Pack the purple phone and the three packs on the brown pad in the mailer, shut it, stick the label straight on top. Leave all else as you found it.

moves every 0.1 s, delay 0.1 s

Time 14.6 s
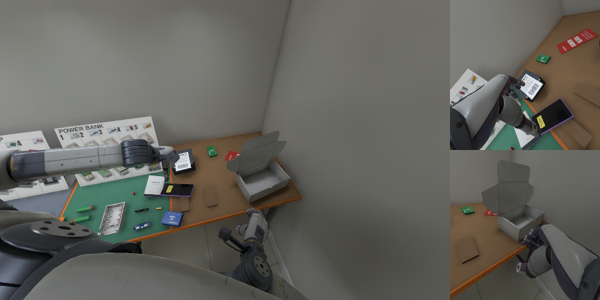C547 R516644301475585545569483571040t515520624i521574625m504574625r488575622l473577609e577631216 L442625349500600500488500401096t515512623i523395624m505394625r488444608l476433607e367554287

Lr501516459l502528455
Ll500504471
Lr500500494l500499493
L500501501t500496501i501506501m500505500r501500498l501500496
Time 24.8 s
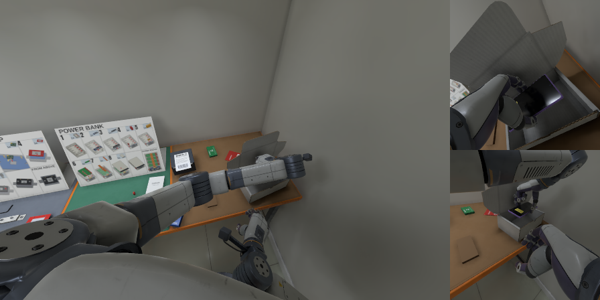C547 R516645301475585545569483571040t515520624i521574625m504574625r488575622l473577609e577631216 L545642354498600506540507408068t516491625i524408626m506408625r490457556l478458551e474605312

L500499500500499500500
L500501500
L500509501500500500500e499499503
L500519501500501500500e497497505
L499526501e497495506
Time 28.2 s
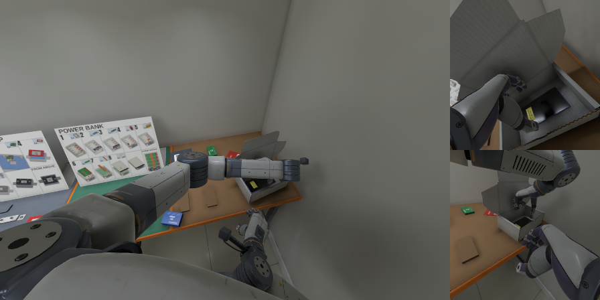C547 R516645301475585545569483571040t515520624i521574625m504574625r488575622l473577609e577631216 L542644353498600507539507408090t515506625i524400626m506401626r490460565l479461559e468592324

L455495474499504500500
L451500472499505501500
L450501472499505501500
L450502474499505500500e450502499
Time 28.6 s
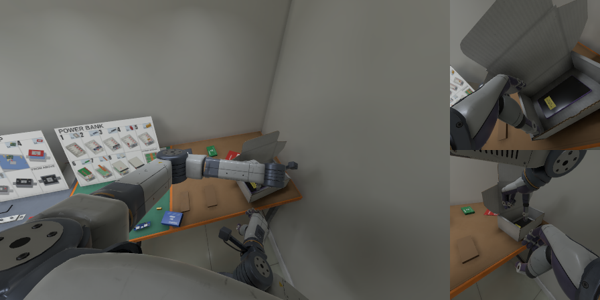C547 R516644301475585545569483571040t515520624i521574625m504574625r488575622l473577609e577631216 L524641343498600506533506406096t515509624i524398626m506398626r490460565l479461559e448595326

L448502476499505500500
L447503481499505500500
L445504486499506501500
L445505494499507501500e439484490
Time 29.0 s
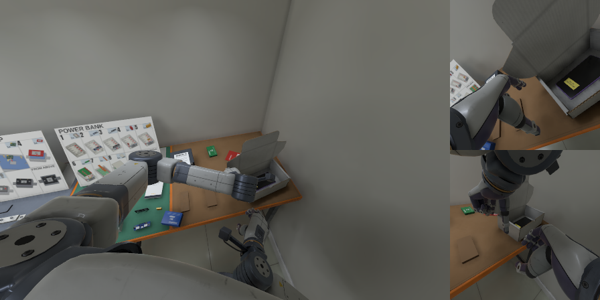C547 R516644301475585545569483571040t515520624i521574625m504574625r488575622l473577609e577631216 L502642334499600506526506404096t515509624i524398626m506398626r490460565l479461559e425594324

L447505504499508500500e438476487
L453506516499510500500e440472485
L459507529498511500500e447471483
L470508540498511500500e462474486
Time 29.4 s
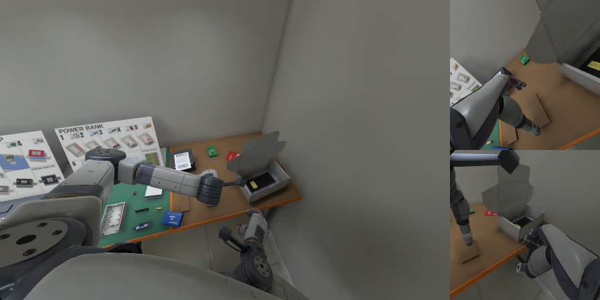C547 R516644301475585545569483571040t515520624i521574625m504574625r488575622l473577609e577631216 L481644338499600505513505401096t515509624i524398626m506398626r490460565l479461559e400583319

L482507549499510500500e478479493
L493507554500510500500e493487500
L502507556500509500500e504493507
L510506555499509500500e513496512
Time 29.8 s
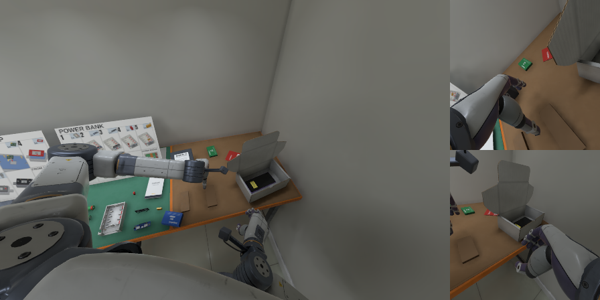C547 R516645301475585545569483571040t515520624i521574625m504574625r488575622l473577609e577631216 L475648358500600503498503400096t515509624i524398626m506398626r490460566l479461559e396577318

L518504554499509499500e521499516
L524503552500510499500e528501518
L529503549500510500500e533502519
L534501545500509500500e539502520
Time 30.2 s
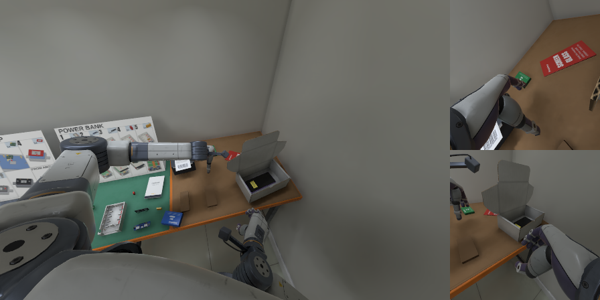C547 R516644301475585545569483571040t515520624i521574625m504574625r488575622l473577609e577631216 L482649380500600501485501401096t515509624i524398626m506398626r490460566l479461559e406576325

L539500540500509500500e543502520
L544498535500509500500e546501518
L547497529500509500500e548500516
L544497521500508500500
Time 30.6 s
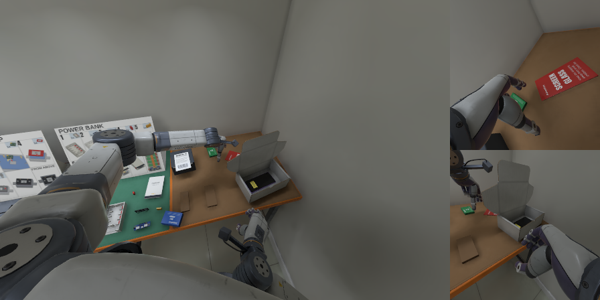C547 R516644301475585545569483571040t515520624i521574625m504574625r488575622l473577609e577631216 L498649396500600500472500404096t515509624i524398626m506398626r490460566l479461559e425576332

L536497515500507500500
L523498509500504500500
hold
hold
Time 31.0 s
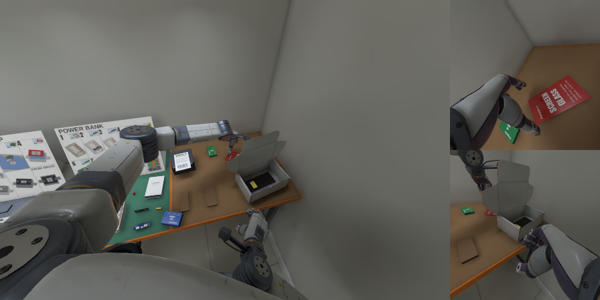C547 R516644301475585545569483571040t515520624i521574625m504574625r488575622l473577609e577631216 L511648401500600500464500407096t515509624i524398626m506398626r490460566l479461559e435577334

hold
hold
L502511500
L503522500
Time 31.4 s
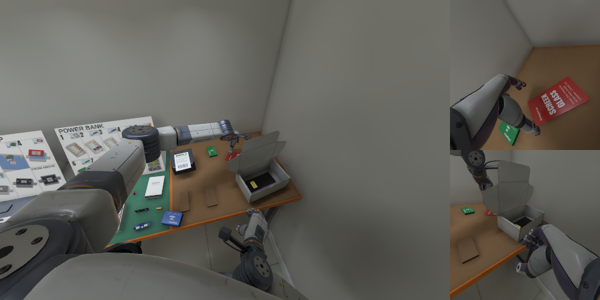C547 R516644301475585545569483571040t515520624i521574625m504574625r488575622l473577609e577631216 L511648401500600500464500407096t515509624i524398626m506398626r490460566l479461559e436577334

L504530499
L503530499500501500500
L502526500
L501520500
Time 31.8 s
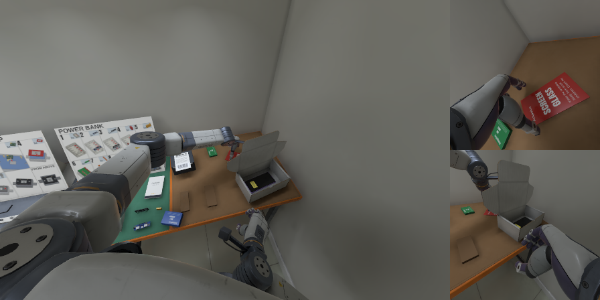C547 R516644301475585545569483571040t515520624i521574625m504574625r488575622l473577609e577631216 L512659401500600500464500407096t515509624i524398626m506398626r490460566l479461559e439582333

L500517500
L500515499
L500509500
L500504500
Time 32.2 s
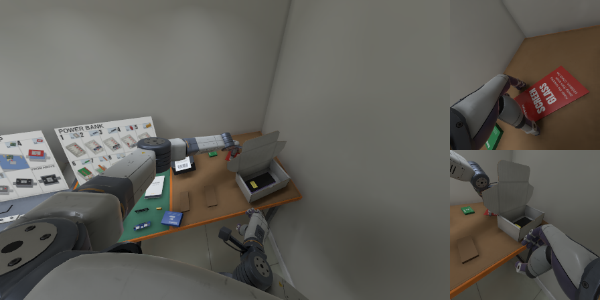C547 R516644301475585545569483571040t515520624i521574625m504574625r488575622l473577609e577631216 L513666401500600500463500407096t515509624i524398626m506398625r490460566l479461559e443586331

hold
hold
L500502500t500494500i500503500m500505500
hold
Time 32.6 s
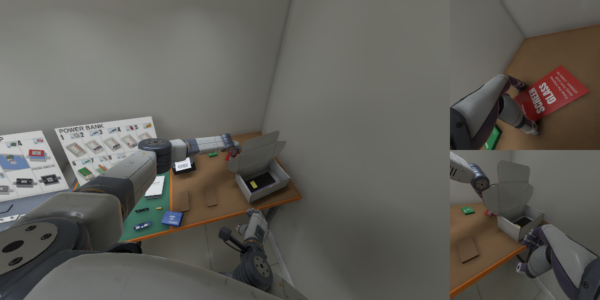C547 R516644301475585545569483571040t515520624i521574625m504574625r488575622l473577609e577631216 L513667402500600501463501407096t515509624i524398626m506399625r490460566l479461559e443587331

L500501499t500495500i500503499m500505500
Lt500495500i500503499m500506500
Lt500494500i500504500m500506501
Li500506500m500506500
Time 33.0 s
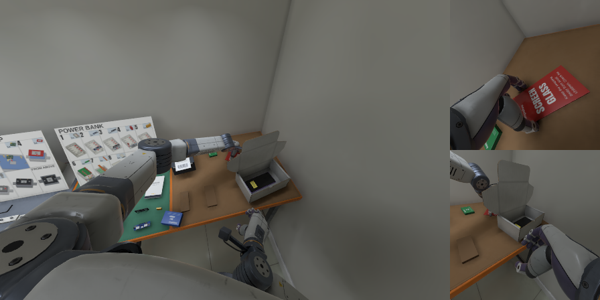C547 R516644301475585545569483571040t515520624i521574625m504574625r488575622l473577609e577631216 L513666401500600501463501407083t515501624i524404625m506403625r490460566l479461559e443586331

Lt500494500i500506500m500506500
Lt500499500i500501500
L499501500t500498500i500502500m500501500
Lt500491501i499505501m500504501r500500499l500500499
Lr500500498l500500498
Lr500500497l500500497
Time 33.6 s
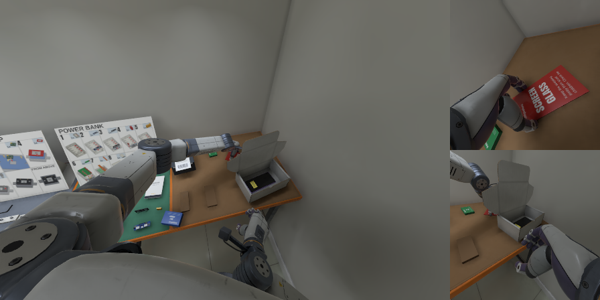C547 R516644301475585545569483571040t515520624i521574625m504574625r488575622l473577609e577631216 L513666401500600500463500407075t515497624i524407625m506406625r490460565l479461559e443586331

Li500506500m500504500
Lr500499498l500499498
hold
L500502500
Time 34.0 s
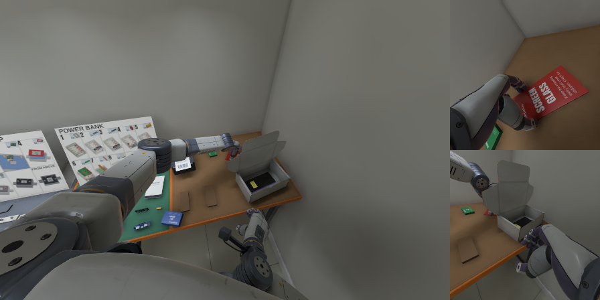C547 R516644301475585545569483571040t515520624i521574625m504574625r488575622l473577609e577631216 L513666401500600500463500407071t515495625i524410625m506408625r490459562l478460556e443586331

L500502500t500492500m500504500
L500502500t501491500i500504501m500504500r499500499l501500499
Lt501490500i500505501m500505500r499500498
Lt501490499i500506500m500506500l500500498
Lt501489499m500507500r500499498
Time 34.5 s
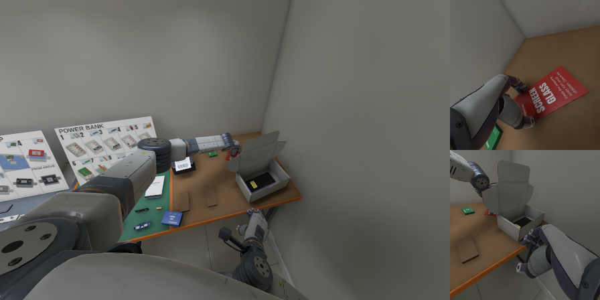C547 R516644301475585545569483571040t515520624i521574625m504574625r488575622l473577609e577631216 L513666401500600500463500407063t515490625i524413626m506410625r490459560l479460554e443586331

Lt501488499i499506500r500499498l500499498
Lt501487499i499507500m500508499r500499498
Lt501485499r500499498
L499501500
L500497500e499495502
L500491500t501484498i499508500m500509499r500500499l500500499e497492503
L500484500e494490504
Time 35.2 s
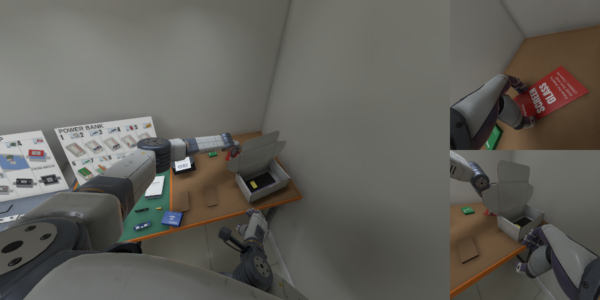C547 R516644301475585545569483571040t515520624i521574625m504574625r488575622l473577609e577631216 L513665401500600500463500407063t515490625i523413626m506411625r490457557l478459552e442585332

L499479500
L493478498
L487480497
L482484496
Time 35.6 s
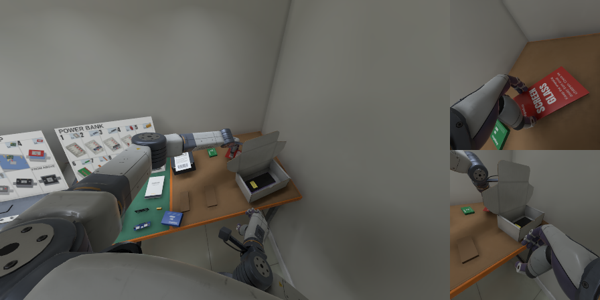C547 R516645301475585545569483571040t515520624i521574625m504574625r488575622l473577609e577631216 L511658401500600500463500407063t515490625i523413626m506411625r490457557l478459551e438582333

L482490495
L488495497
hold
hold
